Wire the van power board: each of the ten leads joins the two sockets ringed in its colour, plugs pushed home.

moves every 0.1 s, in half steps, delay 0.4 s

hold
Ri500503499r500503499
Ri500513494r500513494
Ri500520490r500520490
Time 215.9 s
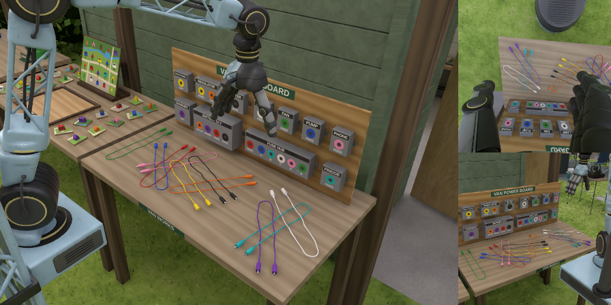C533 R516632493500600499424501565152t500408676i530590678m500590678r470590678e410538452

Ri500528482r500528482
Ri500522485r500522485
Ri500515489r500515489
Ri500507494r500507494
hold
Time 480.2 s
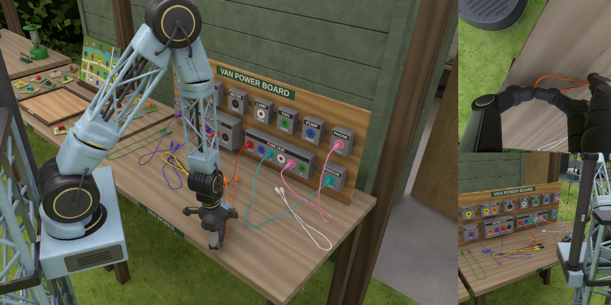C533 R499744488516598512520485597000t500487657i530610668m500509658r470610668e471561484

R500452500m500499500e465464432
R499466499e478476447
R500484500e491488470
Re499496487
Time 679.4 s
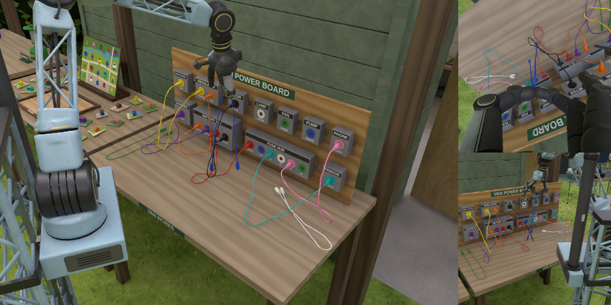C533 R502647565509598516472487595000t500489659i530593677m500507662r470594677e396548505

R506598405499514499500i500500499e531496496
R504598404500508500500e543498496
R507598404500504500500e545510516
R507596404i500501500e539528551
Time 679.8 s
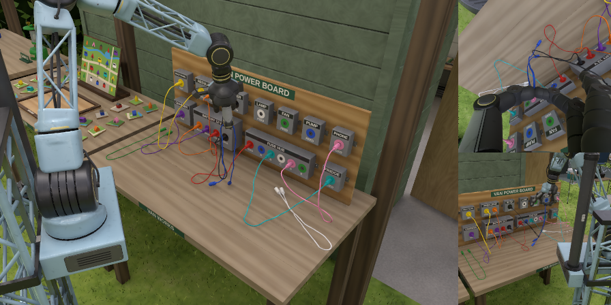C533 R504667547511598516489486598000t500490659i530594677m500507662r470594676e397547504

R504596407499500499500e536548581
R505590414e540560591
R507582418e548564586
R505576422499500499500e564550558
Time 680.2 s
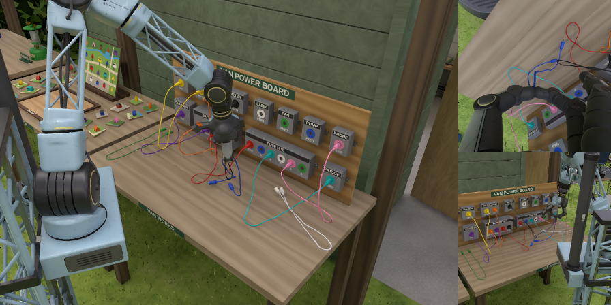C533 R505688526512598516494485599000t500490659i530594676m500507662r470595676e405548505

R505576425t500521484i500498501m500466472r500498501e579536528
R505576425t500518487i500495502m500470477r500495502e590532513
R505576425t500519486i500497501m500470476r500497501e597540512
R505576425t500522483i500499500m500466471r500499500e603550515
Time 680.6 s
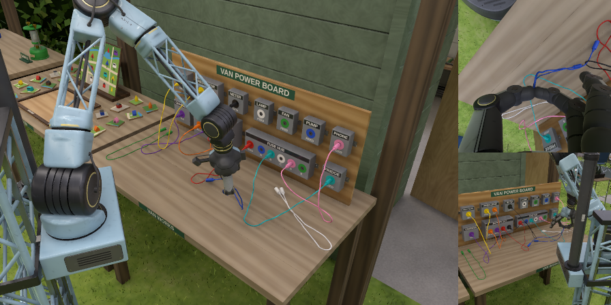C533 R506707508512598515494485599000t500490659i530595676m500507662r470595676e415559522

R506574427t500524481i500502499m500463467r500502499e601558513
R505570431i500503499e597562512
R503562438r500502500e589548494
R502552446e580542490
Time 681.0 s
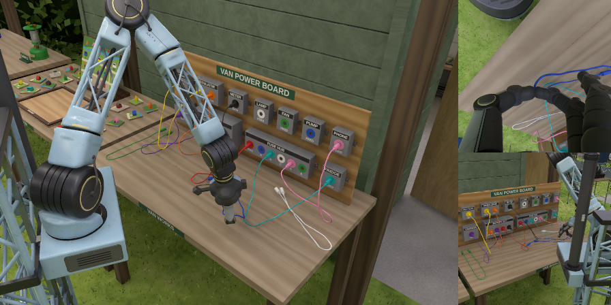C533 R507724492512598515494486599000t500489659i530591678m500507662r470591677e434567526

R502542455t500519484i500505498m500469473r500506498e563540494
R502534466t500503494i500517491m500489488r500517491
R501522480t500489498i500522486m500511496r500521488
Rt500484500i500519488m500517498r500524483
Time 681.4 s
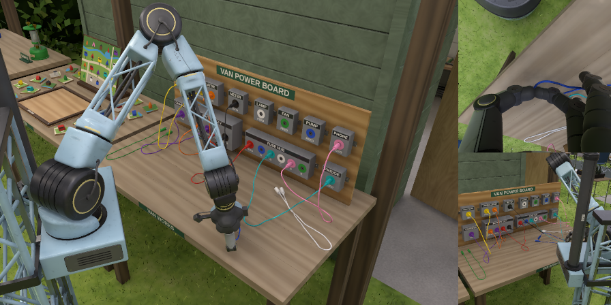C533 R508738478512598515494485599000t500490659i530594677m500507662r470594676e455579528

R500486500t500483501i500516489m500519500r500514489
R500464500t500490501i500510492m500511502r500510492
R499448499t500497500i500506495m500503501r500505496
R500442500e454446479
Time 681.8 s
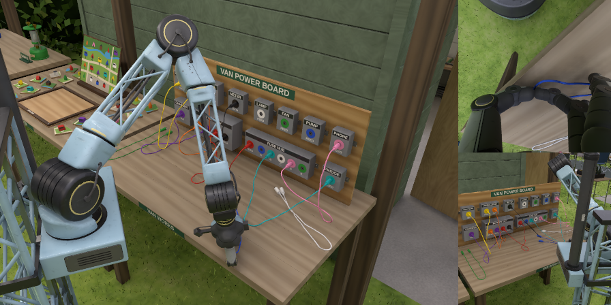C533 R508745472512598515494485599001t500486657i530611667m500510658r470611668e466587527

R501448501i500505496
R500462500i500502498r500501499
R499478499
R500492500i500501499
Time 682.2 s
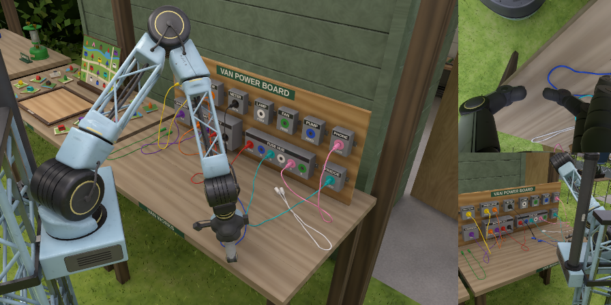C533 R508737472513598515494485599027t500474658i530622660m500525660r470625657e462580524

hold
Ri500503497
hold
hold
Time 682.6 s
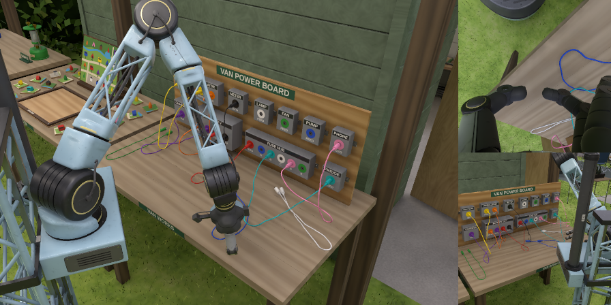C533 R508729472513598515494485599026t500474658i530623659m500524660r470623658e455572520

R501498516
R503494536
R503490565499490499500
R504486591500474497500e444488524
R505486598499454496500
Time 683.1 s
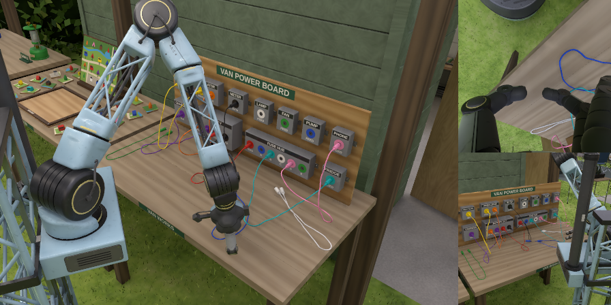C533 R508730472512598515494486599026t500474658i530622659m500524660r470623658e455572521

R506486592499438496500
R505488585499432496500
R505488582500430494500
R505488582502428496500
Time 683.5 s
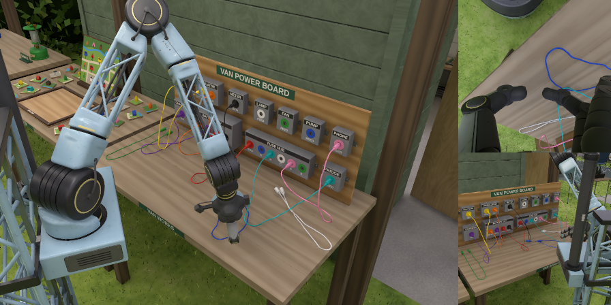C533 R509728485512598516486486598026t500474658i530622659m500524660r470623658e446570524

R505486580502428496500e487498504
R505488580503430494500e488502505
R503488581503430494500
R505488582504430496500
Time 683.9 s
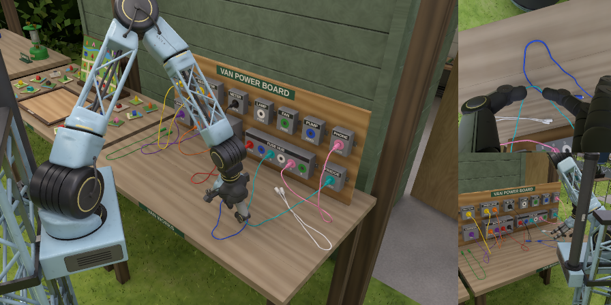C533 R510725504507598519441489580026t500474658i530622659m500524660r470623658e439569526

R506488581504430496500
R506492581504430496500
R505496582506430497500
R505514582504438499500
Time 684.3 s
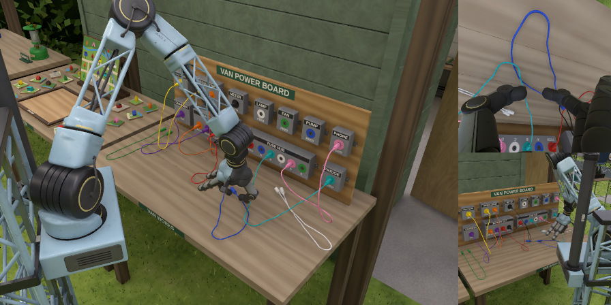C533 R510722521499598521408491539026t500474658i530622659m500524660r470623658e436569527

R505536580504448499500
R504554561503466500500
R503560536503486500500
R502552514e519536524
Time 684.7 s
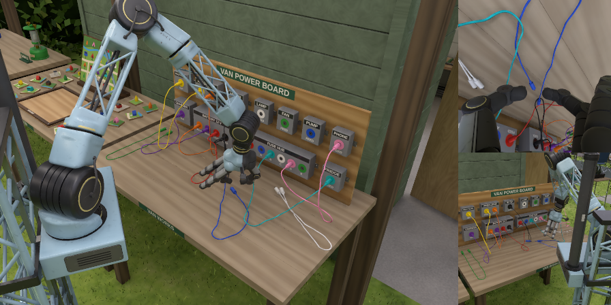C533 R511721539490597521401493487026t500474658i530622659m500524660r470623658e437570528

R501538504
R500524500
hold
hold
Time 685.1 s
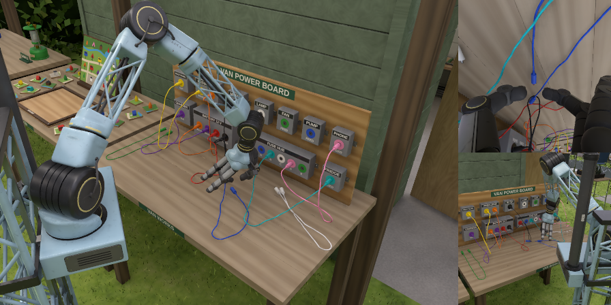C533 R512731552484597519408492461026t500474658i530622659m500524660r470623658e443580535

hold
R494510503500498500500
R491522505500494500500
R490532507499492499500
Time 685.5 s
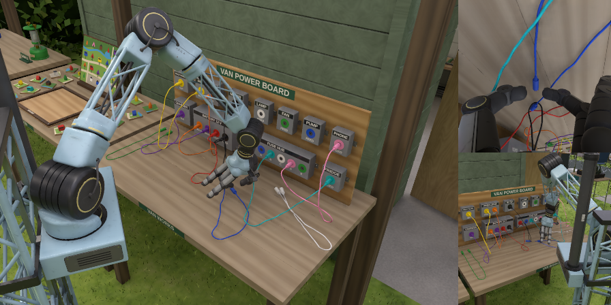C533 R512736552484597520408493462026t500474658i530622659m500524660r470623658e445584537

R493534507499494499500
R494530505500496500500
R497526500
R499520499
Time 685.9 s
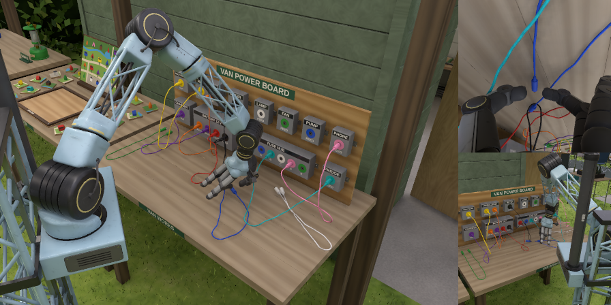C533 R511739553484597520409493460026t500474658i530622659m500524660r470623658e445585538

R500512500
R500506500
hold
hold
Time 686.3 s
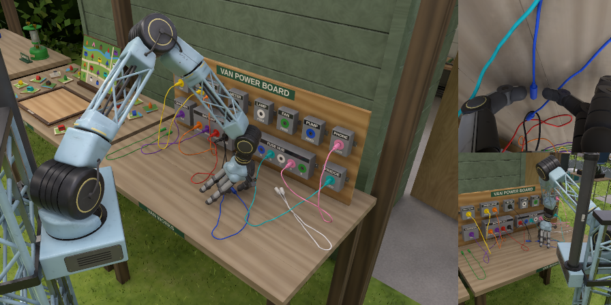C533 R510745554484597519410493457026t500474658i530622659m500524660r470623658e447589540

Rt500500501i500503497m500498500
Rt500504501m500495500
Rm500495500
Ri500503497m500495500
Rt500503501m500495500
Rm500495500
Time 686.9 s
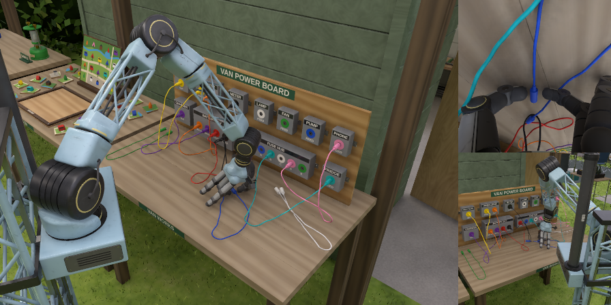C533 R510747554484597519410494457025t500475657i530622659m500524660r470623658e448590541

Rt500503501m500495500
Rt500503501m500495500
Rt500503501m500499500
Rt500501500i500503497m500496498r500501499
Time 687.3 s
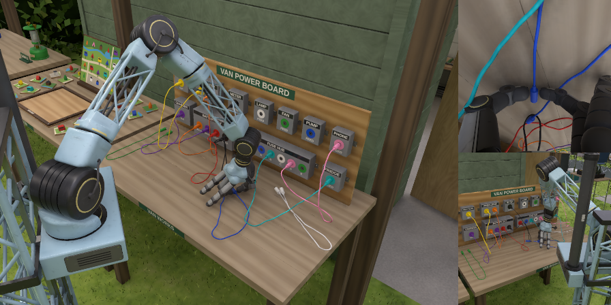C533 R510747554484597519410494457016t500478657i530621660m500518660r470623658e448590541

Rt500504498i500500499m500492495r500498502
Rt500506497i500496503m500487493r500494505
Ri500494505r500491507
Ri500493506r500490507
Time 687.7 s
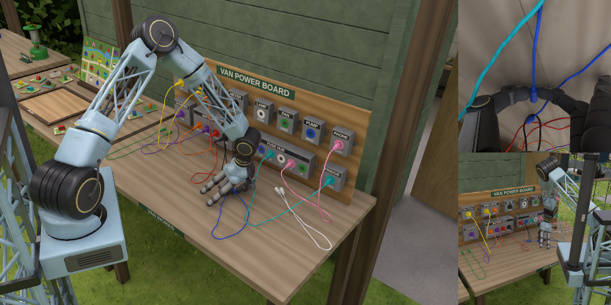C533 R510746554484597519410494457010t500481658i530621660m500514661r470623658e448589541

Rt500506497i500492506m500488494r500493505
Ri500492506
Ri500492506r500501499
R501500501t500509496i500493505m500485491r500503498
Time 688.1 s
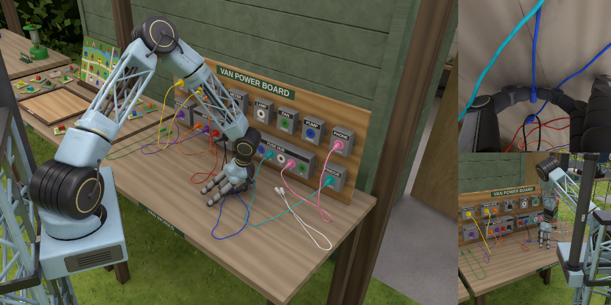C533 R510747554484597518410493457008t500481657i530618663m500512660r470616664e448590541

R501490501t500515492i500495504m500475483r500505496
R501474501t500522487i500495504m500466474r500505496
R500448500t500522486i500496502m500466473r500504497
R499428499500504500500t500519488i500497502m500469477r500502498
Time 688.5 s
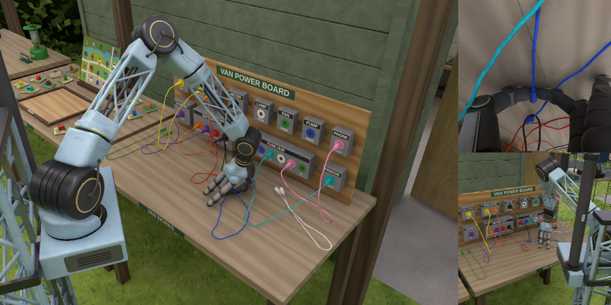C533 R510747554483597518410492457007t500482657i530616664m500512660r470606672e448590541

R499420499495522513500t500516491i500494504m500473482r500501500
R500424500492540527500t500513493i500492505m500477486r500501500
R501434501491552538500t500514493i500496503m500476485r500503498
R497444500492558542500t500516491i500501499m500473482r500502498e526506496
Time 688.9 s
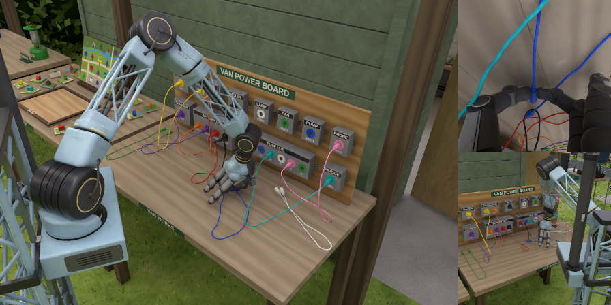C533 R510741554483597518410493457006t500483657i530610669m500512660r470604673e445586539

R492450497495562545500t500518489i500502499m500470479r500503498e533504489
R486456497501562545500t500520487i500502499m500468475e539498478
R487472504508562544500t500522485m500465472e549502474
R492490515514562545500i500502499e556510476
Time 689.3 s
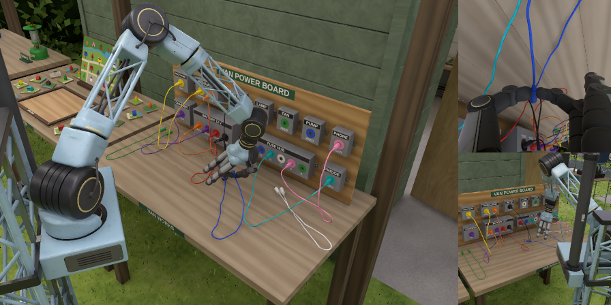C533 R509725554473594519405477481006t500482657i530603674m500512660r470604673e443581536

R507504529518560543500e566522478
R528508540521558538500e569530481
R550512555519544526500e561540493
R563516569512526516500
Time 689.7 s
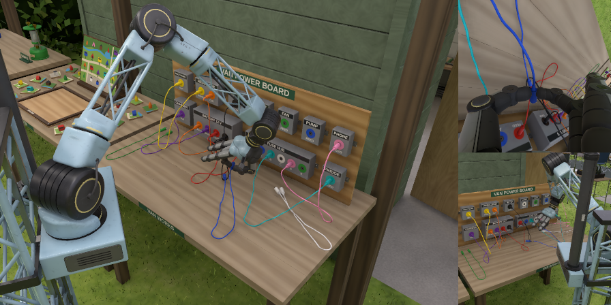C533 R507716554458583535417448523006t500483657i530606672m500512661r470604673e450580532

R565516574507512507500
R559514565
R548512556
R542510546
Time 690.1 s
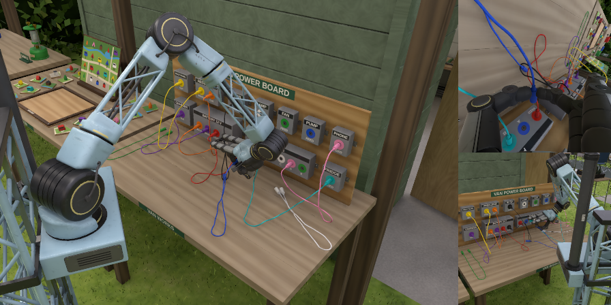C533 R511717563457566562447426542006t500483657i530606672m500512661r470605672e462586529

R531508534
R522504524
R511502515
hold
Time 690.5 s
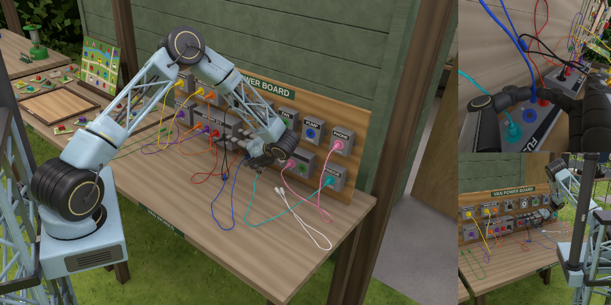C533 R523719577458563565452424543006t500483657i530606672m500512661r470605672e469595531

hold
hold
R504498502
R507498505
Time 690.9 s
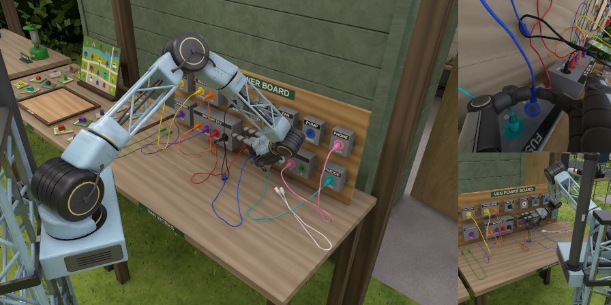C533 R528721583458563566452423543006t500483657i530606672m500512661r470605672e471599532

R508498506499498501500
R510498508
R510498508
R510496508497498500500
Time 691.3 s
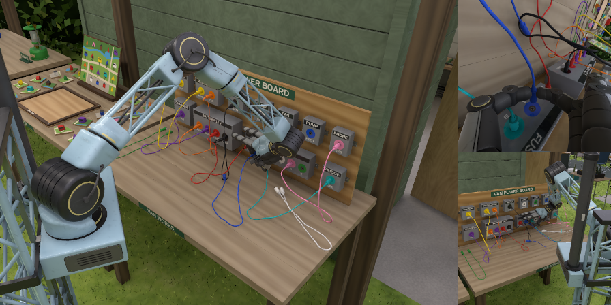C533 R529721583459563566452423543006t500483657i530606672m500512661r470605672e471599532

R511496509
R509498510
R508500509500498500500
R507500510
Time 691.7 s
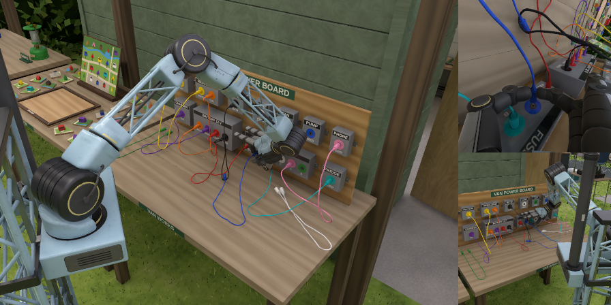C533 R530721584458563565453423543006t500483657i530606672m500512661r470605672e473601532

R506502513
R506500513
R508500512
R511498512
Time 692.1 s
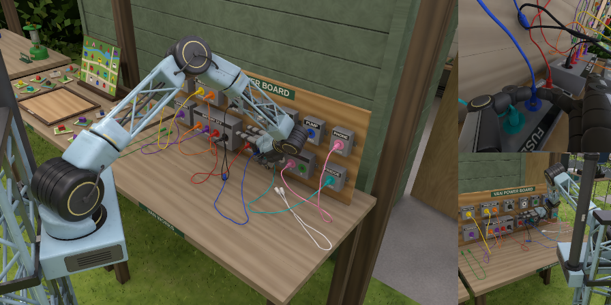C533 R532721586457563565453423544006t500483657i530606672m500512661r470605672e473602532

R512498513
R512498513
R512498513
R515498516e501514507
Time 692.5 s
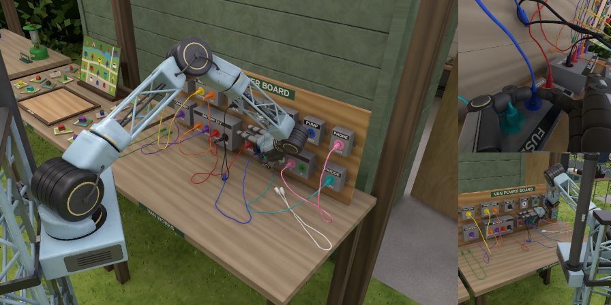C533 R533721588457563565453423544005t500483657i530606672m500512660r470605672e474603533

R518498519
R501500501
hold
hold
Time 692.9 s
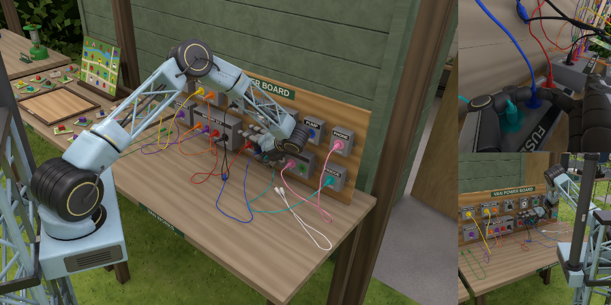C533 R533721589457563565453423544005t500483657i530606672m500512660r470605672e474604533

hold
hold
hold
R501500501
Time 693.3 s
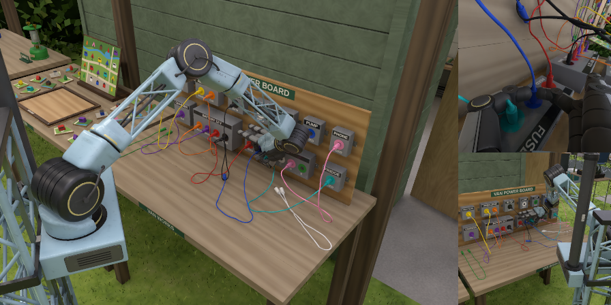C533 R533721589457563565453423544006t500483657i530606672m500512660r470605672e474604533

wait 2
R503500503
R505500506
R508500509
R512500513
R515500516
R516500518
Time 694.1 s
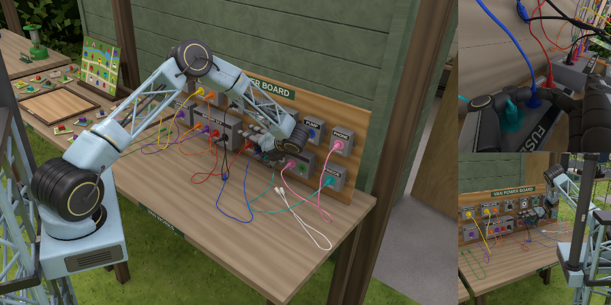C533 R533721589457563565453423543005t500483657i530606672m500512660r470605672e474604533

hold
R512500516
hold
hold
